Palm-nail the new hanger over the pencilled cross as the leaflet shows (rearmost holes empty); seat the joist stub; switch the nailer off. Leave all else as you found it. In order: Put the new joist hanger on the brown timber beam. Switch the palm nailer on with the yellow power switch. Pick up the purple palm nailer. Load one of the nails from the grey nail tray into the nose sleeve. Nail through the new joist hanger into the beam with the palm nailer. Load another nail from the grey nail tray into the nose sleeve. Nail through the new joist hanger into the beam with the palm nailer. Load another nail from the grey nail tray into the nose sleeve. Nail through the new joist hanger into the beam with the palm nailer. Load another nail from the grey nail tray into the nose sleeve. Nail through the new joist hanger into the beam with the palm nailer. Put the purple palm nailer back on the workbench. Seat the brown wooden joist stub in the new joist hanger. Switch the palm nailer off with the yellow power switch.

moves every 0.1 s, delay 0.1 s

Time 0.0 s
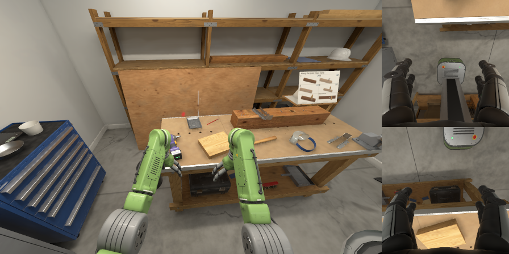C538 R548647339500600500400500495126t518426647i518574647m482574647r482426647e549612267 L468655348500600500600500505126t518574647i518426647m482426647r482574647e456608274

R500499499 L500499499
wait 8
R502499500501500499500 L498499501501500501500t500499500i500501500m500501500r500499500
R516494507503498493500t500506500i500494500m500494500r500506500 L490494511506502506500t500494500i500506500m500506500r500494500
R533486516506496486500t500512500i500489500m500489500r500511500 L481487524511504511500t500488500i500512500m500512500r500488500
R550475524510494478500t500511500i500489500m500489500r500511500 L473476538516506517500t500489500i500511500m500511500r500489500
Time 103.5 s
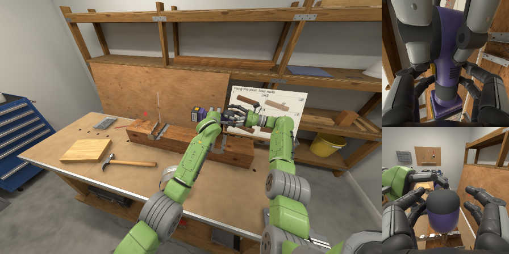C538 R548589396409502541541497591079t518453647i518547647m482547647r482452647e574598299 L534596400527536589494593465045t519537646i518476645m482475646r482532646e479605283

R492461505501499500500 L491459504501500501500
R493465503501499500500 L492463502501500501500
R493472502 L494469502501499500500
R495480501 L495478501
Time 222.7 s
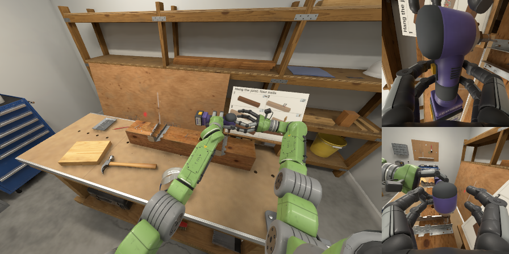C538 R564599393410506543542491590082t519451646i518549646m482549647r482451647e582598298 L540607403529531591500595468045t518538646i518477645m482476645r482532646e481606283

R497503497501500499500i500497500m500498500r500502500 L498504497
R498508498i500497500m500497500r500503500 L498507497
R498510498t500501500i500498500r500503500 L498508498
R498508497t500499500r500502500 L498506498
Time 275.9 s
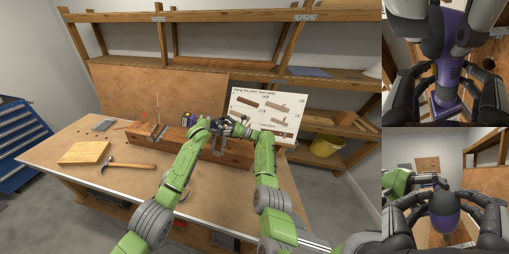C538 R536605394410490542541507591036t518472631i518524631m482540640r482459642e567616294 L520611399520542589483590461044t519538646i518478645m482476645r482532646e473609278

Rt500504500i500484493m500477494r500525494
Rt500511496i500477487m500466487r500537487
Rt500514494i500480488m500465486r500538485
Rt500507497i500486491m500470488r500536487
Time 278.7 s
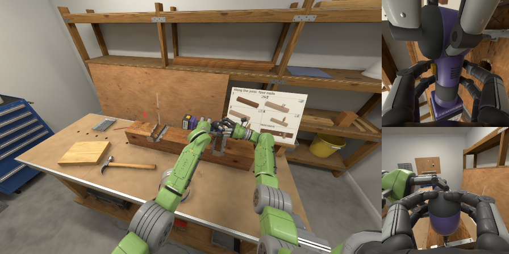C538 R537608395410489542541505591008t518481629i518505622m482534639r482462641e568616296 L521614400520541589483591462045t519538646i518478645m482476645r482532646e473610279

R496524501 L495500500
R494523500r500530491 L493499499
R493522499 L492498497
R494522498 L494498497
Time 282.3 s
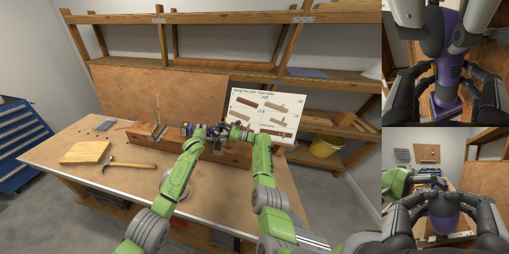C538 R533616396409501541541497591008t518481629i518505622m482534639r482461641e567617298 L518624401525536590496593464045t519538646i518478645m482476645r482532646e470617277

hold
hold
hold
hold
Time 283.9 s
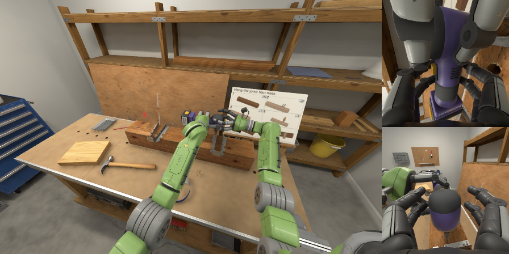C538 R537595394410502543543501590082t519454647i518551647m482548647r482452647e568611296 L521602400526538589495592462044t519538646i518478645m482476645r482532646e472607280

R511458500500502500500 L511456499
R509460499 L509457498499502500500
R507466498500501501500i500499500 L507463498
R506471498499501501500 L505468498500501500500
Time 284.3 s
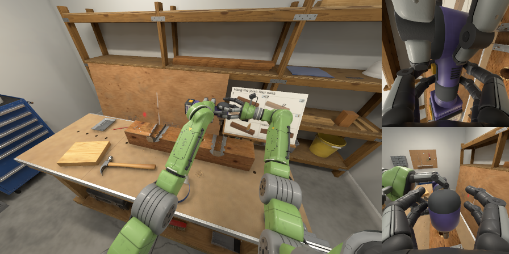C538 R541580395411502545545502589078t519453647i518548647m482548647r482453647e571603298 L526587401528540587493591460044t519538646i518478645m482476645r482532646e476596284

R505479498 L504477498
R504486498500501500500 L502484498500501500500
R507494495 L500492497
R512497491
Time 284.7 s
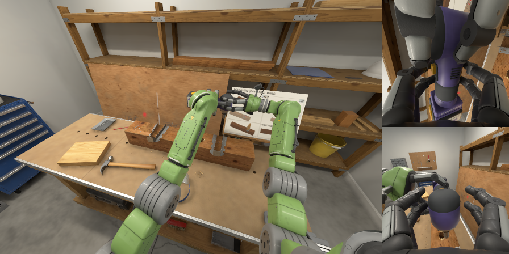C538 R544570396411502546546504589078t519453647i518547647m482548647r482453647e573598300 L529576401529541587493591460044t519538646i518478645m482476645r482532646e478589288

R518498486 L498495496
R522498484
R522499484
R519499487
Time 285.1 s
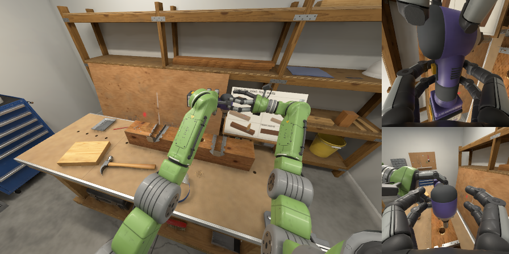C538 R552569392412501547547504588078t519453647i518547647m482548647r482453647e576598298 L529576401529541586492591460044t519538646i518478645m482476645r482532646e478589287

R511499491
hold
hold
hold
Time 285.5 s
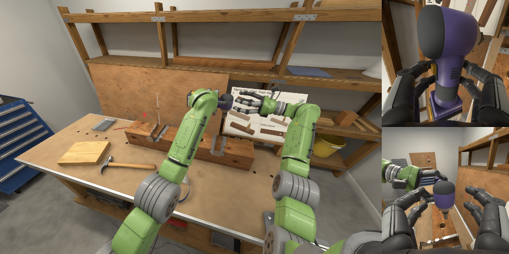C538 R558569389412501547547504588078t519453647i518547647m482548647r482453647e579598297 L529576401529541587492591460044t519538646i518478645m482476645r482532646e478589288

hold
hold
hold
L499496496
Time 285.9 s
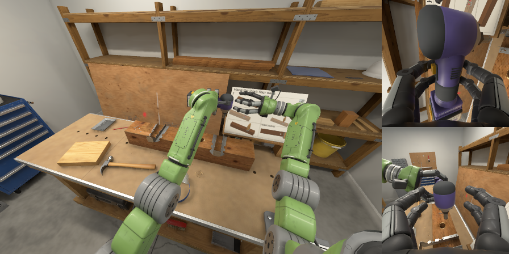C538 R558569389411501546546504589078t519453647i518547647m482548647r482453647e579598296 L529576401529541587492591460044t519538646i518478645m482476645r482532646e478589288

hold
hold
hold
B500501500
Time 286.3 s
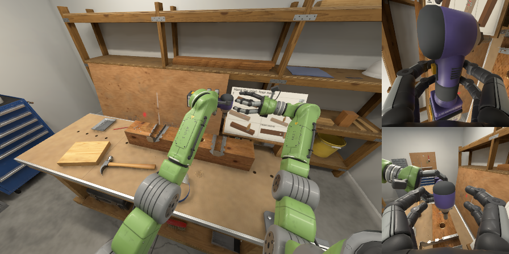C538 R558569389411501546546504588078t519453647i518547647m482548647r482453647e579598296 L529576401529541587492591460044t519538646i518478645m482476645r482532646e478589287

B501504500
B502509500
B503514499
L495496497 B504518499
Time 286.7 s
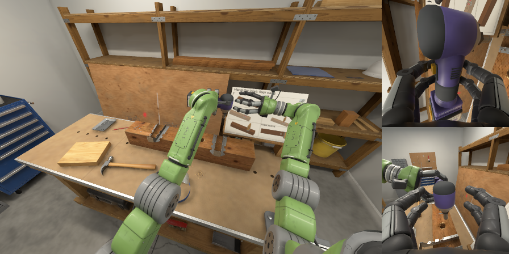C538 R557569389411501546546504589078t519453647i518547647m482548647r482453647e578598297 L529576401529541587492591460044t519538646i518478645m482476645r482532646e477589288

L495496497500500500500 B505523500
B507528500
B508533500
B508536499
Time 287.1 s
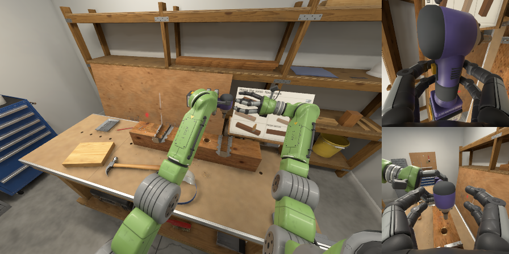C538 R557569389411501546546504589078t519453647i518547647m482548647r482453647e578598297 L528576402529541587492591460044t519538646i518478645m482476645r482532646e477589288

B509540499
B510545499
B511549500
B512552499
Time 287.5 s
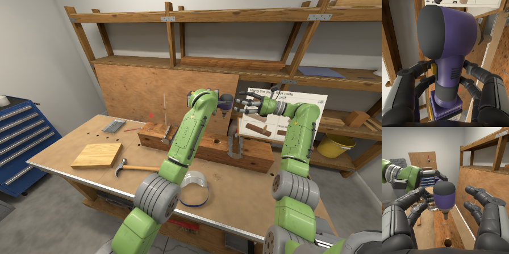C538 R557569389411501546546504589078t519453647i518547647m482548647r482453647e578598297 L529576401529541587492591460044t519538646i518478645m482476645r482532646e477589288

B513555499
B514559499
B514561500
B515564499
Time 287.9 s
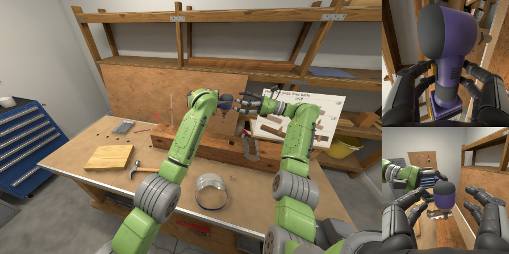C538 R557569389411501546546504589078t519453647i518547647m482548647r482453647e575598297 L529576401529541587492591460044t519538646i518478645m482476645r482532646e475589288

B515566499
B516569499
B516571499
B517572499
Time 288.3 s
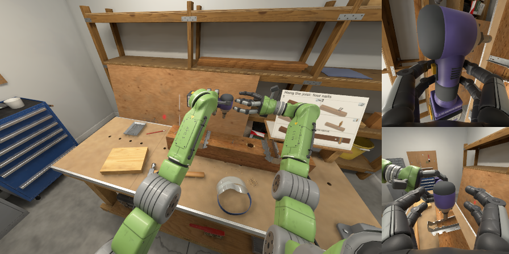C538 R557569389411501546546504589078t519453647i518547647m482548647r482453647e578598296 L529576401529541587492591460044t519538646i518478645m482476645r482532646e478589288

B517573499
B517574499
B517575499
B518575499
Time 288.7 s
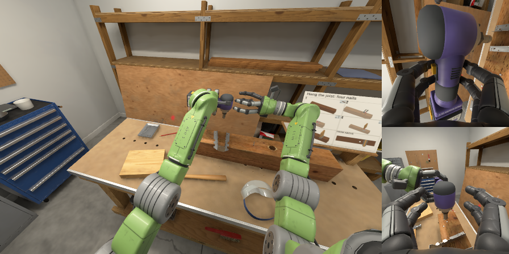C538 R557569389411501546546504589078t519453647i518547647m482548647r482453647e579598296 L529576401529541586492591460044t519538646i518478645m482476645r482532646e478589287

B518575499
B517575498
B517574498
B517574499
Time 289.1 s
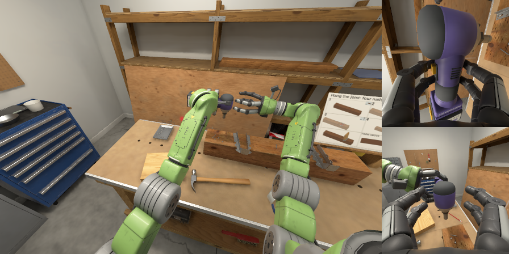C538 R558569389411501546546504588078t519453647i518547647m482548647r482453647e579598296 L529576401529541586492591460044t519538646i518478645m482476645r482532646e478589287

B517573499
B516571499
B516568499
B515566499
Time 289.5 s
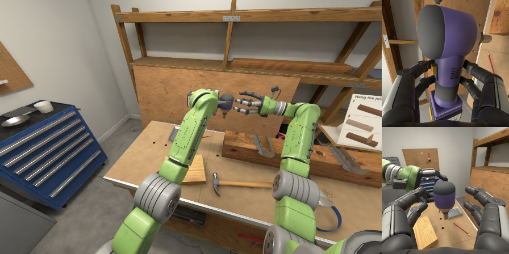C538 R558569389411501546546504588078t519453647i518547647m482548647r482453647e579598296 L529576401529541586492591460044t519538646i518478645m482476645r482532646e479589287

L500495496 B515564499
B514562499
B514559499
B513556499
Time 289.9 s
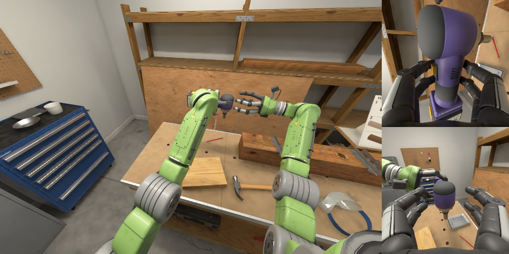C538 R558569389411501546546504588078t519453647i518547647m482548647r482453647e576598297 L529576401529541586492591460044t519538646i518478645m482476645r482532646e476589288

B512552500
B511549500
B510545499
B509541499
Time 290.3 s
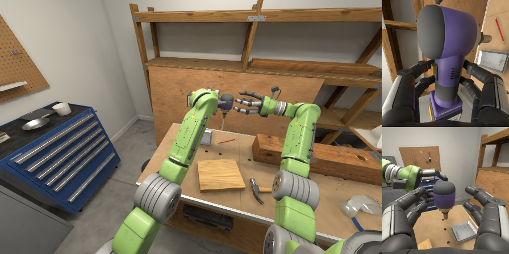C538 R558569389411501546546504588078t519453647i518547647m482548647r482453647e580598296 L529576401529541586492591460044t519538646i518478645m482476645r482532646e479589287

B509536499
B508532500
B507528500
B505524500
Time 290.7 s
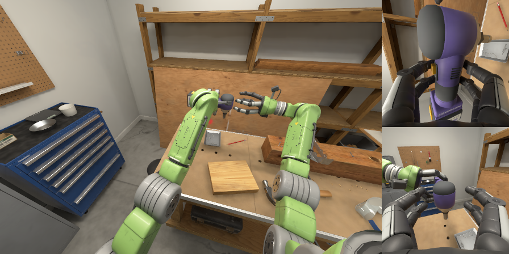C538 R558569389411501546546504588078t519453647i518547647m482548647r482453647e578598297 L530576401529541587492591460044t519538646i518478645m482476645r482532646e478589288

B504519499
B503514499
B502509500
B501505500
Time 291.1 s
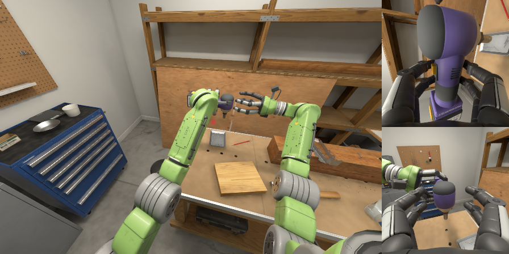C538 R558569389411502546546504588078t519453647i518547647m482548647r482453647e580598296 L530576401529541586492591460044t519538646i518478645m482476645r482532646e480589287

hold
hold
hold
hold
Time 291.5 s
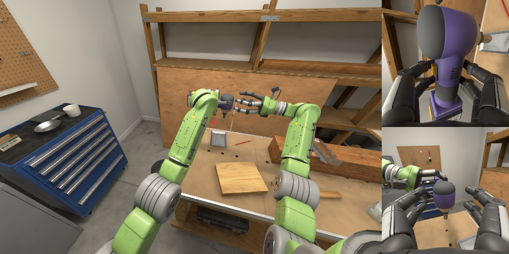C538 R558569389411501546546504588078t519453647i518547647m482548647r482453647e579598296 L529576401529541586492591460044t519538646i518478645m482476645r482532646e479589288

hold
Rt500499500 L497496496
Rt500494501i500505501m500505501r500495501
Rt500488502i500515501m500514501r500486501
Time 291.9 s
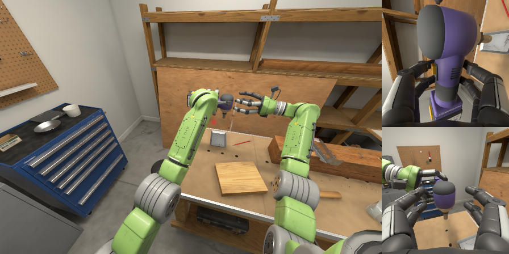C538 R557569389411501546546504589078t519453647i518547647m482548647r482453647e579598296 L529576401529541587492591460044t519538646i518478645m482476645r482532646e478589287

Rt500480501i500522500m500522500r500478500
Rt500482500i500521499m500520499r500479499
hold
Rt500492498i500505499m500505499
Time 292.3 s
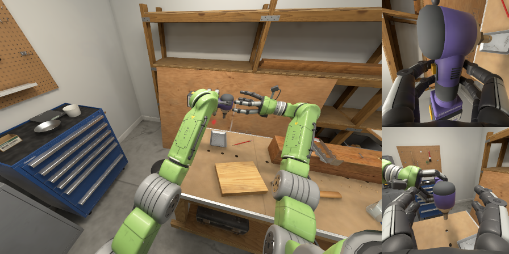C538 R558569389411501546546504589114t519436648i518565648m482566648r482435648e579598296 L529576401529541587492591460044t519538646i518478645m482476645r482532646e478589287

hold
Rt500498499
R501499496t500507500i500496500m500496500r500504500 L497497496499500499500
R508500492500500499500t500513500i500491500m500491500r500510500 L495500495496498496500
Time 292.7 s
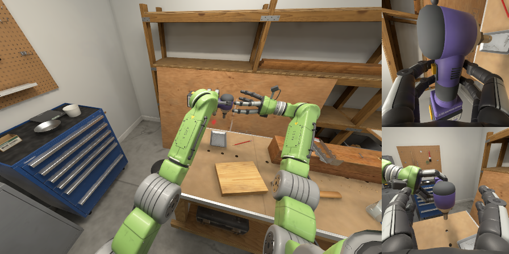C538 R558569389411501546546504589126t519425646i518574647m482574647r482426647e579598296 L529576401529541587492591460044t519538646i518478645m482476645r482532646e479589287

R515503488500500497500t500512500i500488500m500489500r500511500 L491505493493497493500
R517508487499499493500t500509500i500489500m500490500r500510500 L488508491490496490500
R515513487498498489500t500506500i500489500m500490500r500510500 L485511489488495488500
R512516489498497487500t500504500i500489500m500490500r500510500 L484512490487494487500
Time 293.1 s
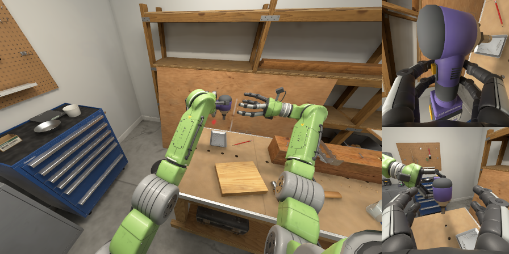C538 R563572386411506546546502589105t519440647i518561647m482562647r482438647e581598295 L526580400530546583502587451044t519538646i518478645m482476645r482532646e476589287

R511517490498497487500t500504500i500489500m500490500r500510500 L484514490487494487500
R511518490498498487500t500506500i500489500m500490500r500510500 L484513490487494487500
R512517489499498487500t500507500i500489500m500489500r500511500 L485513490487494487500
R512517489499498487500t500508500i500490500m500489500r500511500 L485512490487494488500
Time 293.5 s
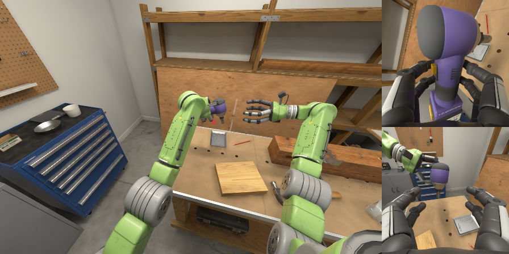C538 R569580382413523543543497590086t519446647i518548647m482549647r482450647e584595295 L521587396533555577523574437044t519538646i518478645m482476645r482532646e472590286

R511517489498497488500t500508500i500495500m500496500r500504500 L485513489486493489500
R511517489497497488500t500508500i500497500m500495500r500505500 L484512490486492490500
R511517490498497487500t500508500 L485512490486492490500
R511517490498497487500t500503500i500490499m500489499r500511499 L485512490486492490500
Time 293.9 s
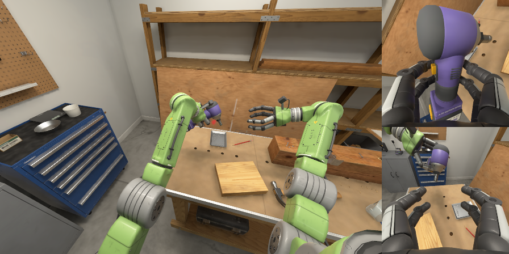C538 R575589379416539539538492592067t519456647i518539647m482541647r482459647e586593295 L515595393535564569541555427044t519538646i518478645m482476645r482532646e468590285

R511517490498496487500i500499500m500499500r500501500 L485513490486491490500
R511516490498496488500t500502500e501493503 L484513490486491490500e494503505
R511517490497496488500i500504500m500504500r500496500 L485512490486491491500
R511517490497496488500 L485512490486491492500
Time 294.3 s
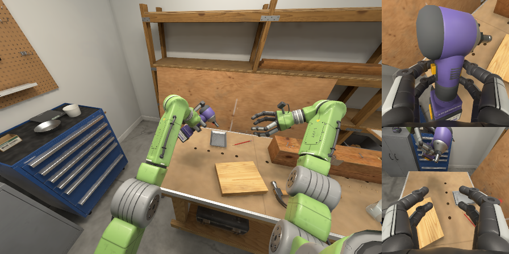C538 R580597375423555533532488594060t519460647i518536647m482536647r482464647e587590295 L509602390537571559557533425044t519537646i518477645m482476645r482532646e465590285

R510516490498496487500e498490501 L485511490486490492500e497495503
R510517489497496487500e497490500 L485513490485490492500t500471492i500534483m500536482e494502506
R510517489497496488500 L485513490485490493500
R511518489497496488500 L484512490486489494500
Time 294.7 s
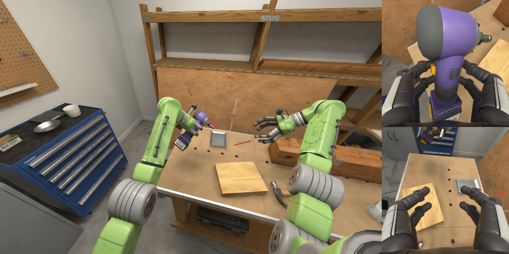C538 R585605372431567527525486596060t519462647i518538647m482538647r482462647e586587294 L504609387538577551569513429044t519537646i518477645m482475646r482531646e462591286

R511518490497495488500 L485511491486489494500
R511518490497495488500 L486512490486489494500e495500506
R511517490497495488500 L485513490485489494500i500536482m500538481e494503508
R510517490497495488500 L485513491485489495500e494502508
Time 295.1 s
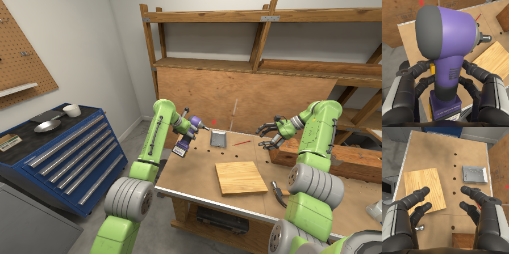C538 R591613369442579520516487598060t519462647i518538647m482538647r482462647e585587295 L499616384539583540580491440044t518536646i518476645m482475646r482531646e460591287

R510517490496495488500 L484511491486488496500e495500507
R511518489496495489500 L485512490486488496500e495501507
R511517490496495489500 L485512490486488497500e495500508
R511518490496495489500 L485513491486488498500e495497509
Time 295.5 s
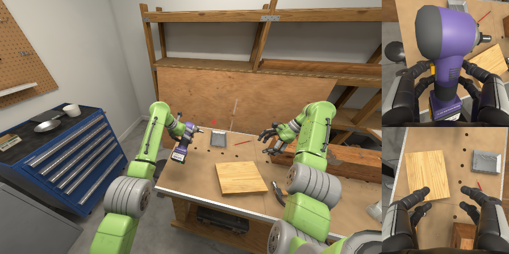C538 R597622365456589511506491599060t519462647i518538647m482538647r482462647e584587295 L492624380539588527588473461044t518536646i518476645m482474646r482530646e458592289

R510518490496495489500 L486512491486488498500
R510520490496495488500 L485512491486487498500
R509523490497495489500 L485515491486488498500
R507527492498496492500e496518501 L487525493486490498500
